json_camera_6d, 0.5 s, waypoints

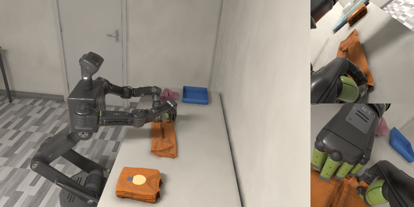R 98 135 1943, -4 89 45, 11 -44 89, 0, tips 16 43 122, 22 58 126, 4 58 125, -13 53 122, -27 54 110. L -4 125 1951, -3 93 35, -7 -36 93, 0, tips 15 -41 122, 20 -56 125, 4 -56 124, -13 -52 122, -27 -54 110. Base. Camera 1827, 4 -88 -47
{"right": {"position": [0.098, 0.135, 1.943], "rotation": [-0.994, -0.079, 0.079, 0.106, -0.442, 0.891], "gripper": 0.000, "thumb": [0.016, 0.043, 0.122], "index": [0.022, 0.058, 0.126], "middle": [0.004, 0.058, 0.125], "ring": [-0.013, 0.053, 0.122], "little": [-0.027, 0.054, 0.110]}, "left": {"position": [-0.004, 0.125, 1.951], "rotation": [-0.997, 0.003, -0.078, -0.074, -0.356, 0.932], "gripper": 0.000, "thumb": [0.015, -0.041, 0.122], "index": [0.020, -0.056, 0.125], "middle": [0.004, -0.056, 0.124], "ring": [-0.013, -0.052, 0.122], "little": [-0.027, -0.054, 0.110]}, "base": [0.000, 0.000, 0.000]}

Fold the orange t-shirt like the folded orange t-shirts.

{"right": {"position": [0.100, 0.099, 1.907], "rotation": [-0.994, -0.078, 0.082, 0.108, -0.439, 0.892], "gripper": 0.000, "thumb": [0.017, 0.059, 0.115], "index": [0.020, 0.043, 0.120], "middle": [0.004, 0.052, 0.122], "ring": [-0.013, 0.052, 0.122], "little": [-0.027, 0.054, 0.110]}, "left": {"position": [-0.002, 0.091, 1.916], "rotation": [-0.997, -0.002, -0.080, -0.073, -0.366, 0.928], "gripper": 0.000, "thumb": [0.017, -0.058, 0.115], "index": [0.020, -0.045, 0.121], "middle": [0.004, -0.051, 0.122], "ring": [-0.013, -0.052, 0.122], "little": [-0.027, -0.054, 0.110]}, "base": [-0.001, 0.000, 0.000]}
